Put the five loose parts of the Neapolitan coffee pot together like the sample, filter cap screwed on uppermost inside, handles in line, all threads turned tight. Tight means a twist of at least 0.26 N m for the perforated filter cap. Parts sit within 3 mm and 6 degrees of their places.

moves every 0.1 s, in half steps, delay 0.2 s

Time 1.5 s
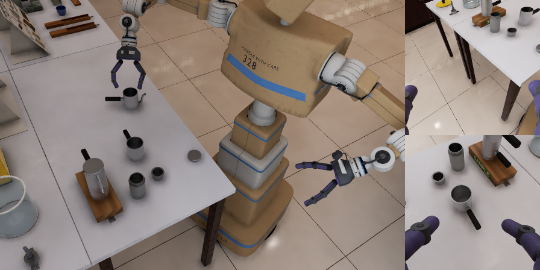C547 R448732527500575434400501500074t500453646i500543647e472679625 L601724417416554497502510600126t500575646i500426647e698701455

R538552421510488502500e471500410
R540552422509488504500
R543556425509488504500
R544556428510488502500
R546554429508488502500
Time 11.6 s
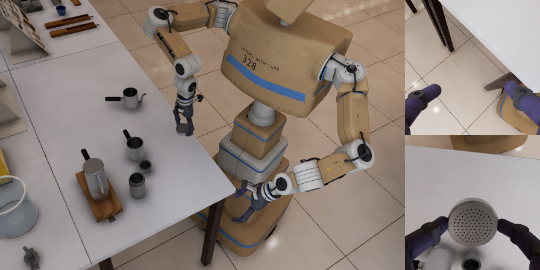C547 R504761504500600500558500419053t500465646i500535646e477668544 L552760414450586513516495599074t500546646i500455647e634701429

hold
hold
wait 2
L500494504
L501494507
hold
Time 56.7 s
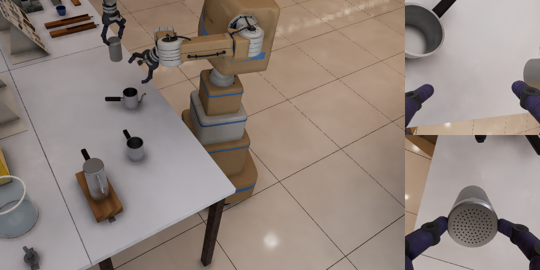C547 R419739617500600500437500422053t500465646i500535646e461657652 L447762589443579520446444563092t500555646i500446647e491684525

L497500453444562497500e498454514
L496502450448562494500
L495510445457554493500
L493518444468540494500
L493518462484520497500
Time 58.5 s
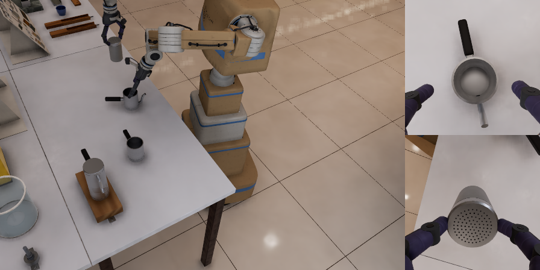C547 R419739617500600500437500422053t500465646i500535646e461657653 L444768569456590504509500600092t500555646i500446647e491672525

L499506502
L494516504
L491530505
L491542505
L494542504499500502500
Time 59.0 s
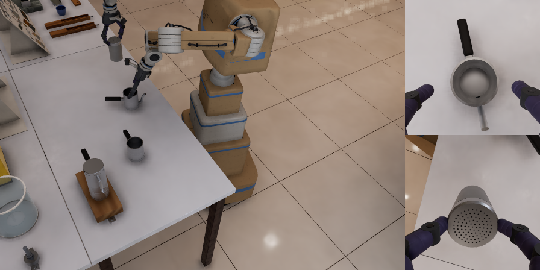C547 R419739617500600500437500422053t500465646i500535646e461657653 L444769569456590504509500600092t500555646i500446647e491674526

L499532502
L503518499
L504508500
hold
hold
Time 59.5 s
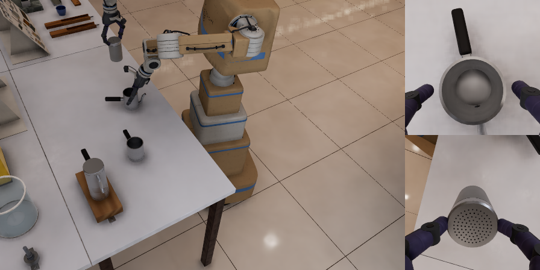C547 R419739617500600500437500422053t500465646i500535646e461657653 L442780570456590503508500600092t500555646i500446647e490681528

hold
Lt500487500i500511500
hold
Li500511500
Lt500496500i500511500
Lt500498500i500510500
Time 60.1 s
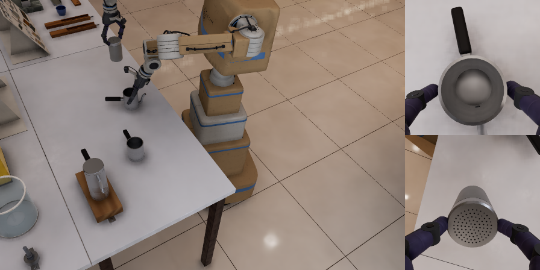C547 R419739617500600500437500422053t500465646i500535646e461657653 L442780570456590504509500600072t500544646i500455647e490682528

Lt500497500i500505500
Lt500500499i500501500
Lt500489499i500516497
Lt500478496i500532491
Lt500471493i500541485
R505492502 L503490499i500539486
R505482504 L503480499t500471493i500539487
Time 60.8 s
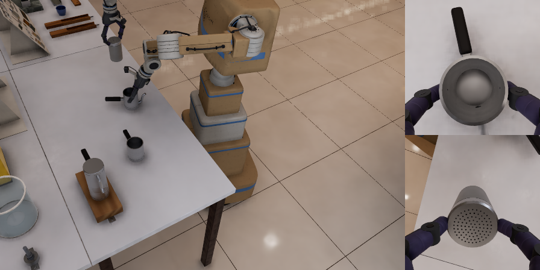C547 R419739617500600500437500422053t500465646i500535646e461657653 L442780570456590504509500600061t500540646i500463646e490682528

R500476520 L502460495t500473494i500538488
R490474546500498500500 L505436485t500475494i500536489
R481484575500494500500 L511424470t500476495i500535490
R476502595502492501500 L515424452i500534490
R475518598502492501500 L517428439
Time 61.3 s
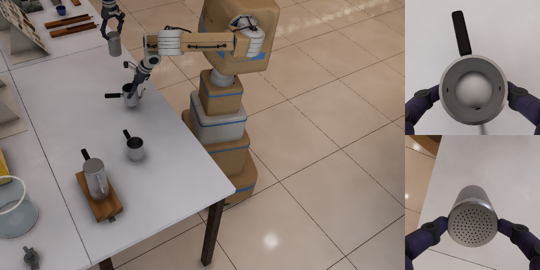C547 R416734624500600500438500422053t500465646i500535646e461655656 L442770567456589504509500600060t500540646i500463646e491676525

R475530592500492500500 L520434428t500477495
R483528567500494500500 L521442426
R493520534 L520446432e542460442
R501512512 L518454442i500533491e538466456
L513472462
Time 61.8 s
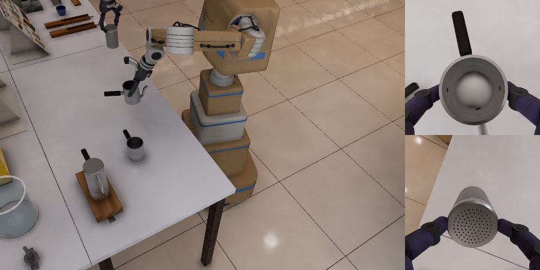C547 R409741646500600500443500418053t500465646i500535646e457656673 L447753549455589504509500600060t500540646i500463646e499662508

L507484479
L503490493
hold
hold
hold
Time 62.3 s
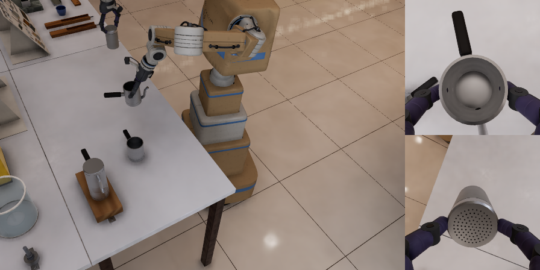C547 R409742647500600500443500418053t500465646i500535646e456658674 L449748542456590504509500600060t500540646i500463646e506656501

hold
hold
R504496500
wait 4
B500501502
B500502505
B501503508
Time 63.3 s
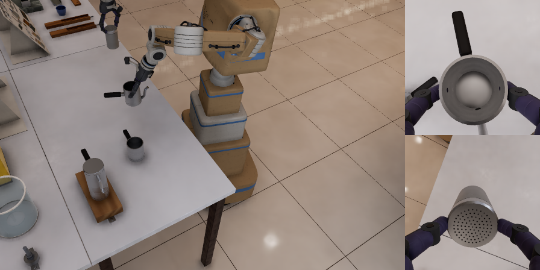C547 R409742647500600500443500418053t500465646i500535646e457657673 L449748542456590504509500600060t500540646i500463646e506656501

B501504510
B501506512
B500507513
R504496500 B500507515
B501507516
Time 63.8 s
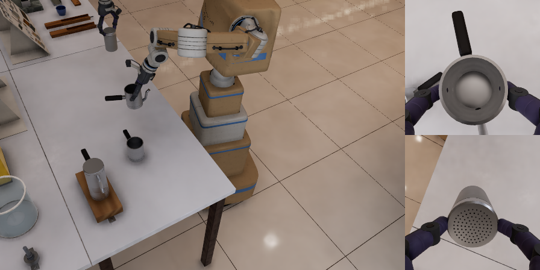C547 R408742640500600500446500416053t500465646i500535646e455657668 L451748537456590502505500600060t500540646i500463646e510656497

B501507517
B501507516
B501508516
B501508516
B501507515
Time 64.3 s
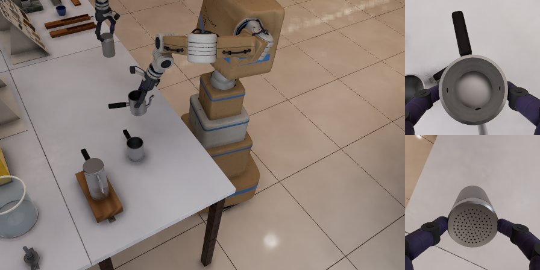C547 R408742629500600500450500413053t500465646i500535646e452657659 L456748528456590500500500600060t500540646i500463646e517656492

B501506513
B500505511
B500504509
B500503506
B500502504
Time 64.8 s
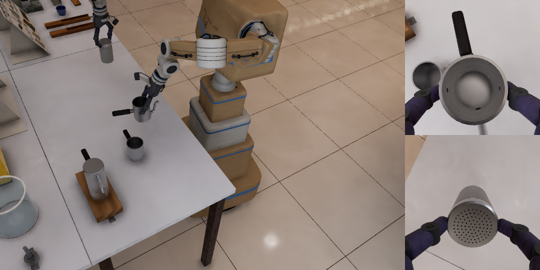C547 R407742617500600500456500410053t500465646i500535646e450657650 L462748519456590497494500600060t500540646i500463646e524656486

B500501503
B501503508
B501509519
B501515532
B502520544
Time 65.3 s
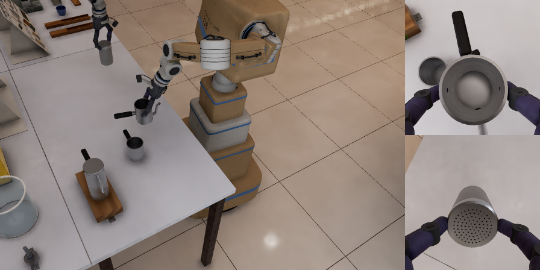C547 R408742612500600500458500409053t500465646i500535646e450657646 L464747516456590496492500600060t500540646i500463646e527656484

B502525554
B502529563
B502532570
B502534573
B502535575
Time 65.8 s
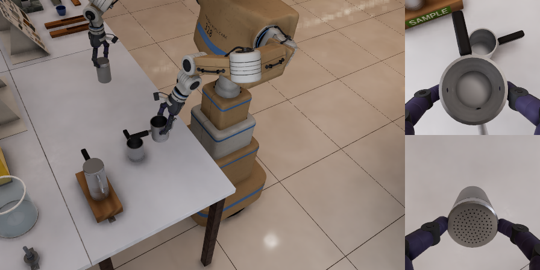C547 R412742575500600500474500403053t500465646i500535646e448657616 L485748491457590488474500597060t500540646i500463646e553656471

B502534574
B502533572
B502530564
B502527558
B501522548
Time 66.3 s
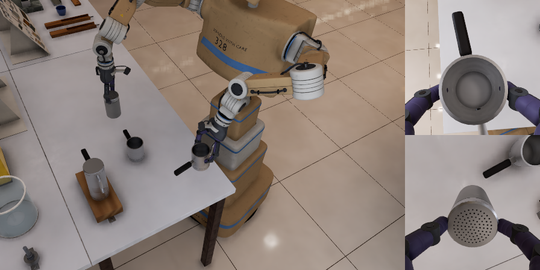C547 R430742526500600501499501400053t500465646i500535646e455657571 L522748462461590478451500587060t500540646i500463646e596656459

B501516535
B501511523
B501504510
hold
hold
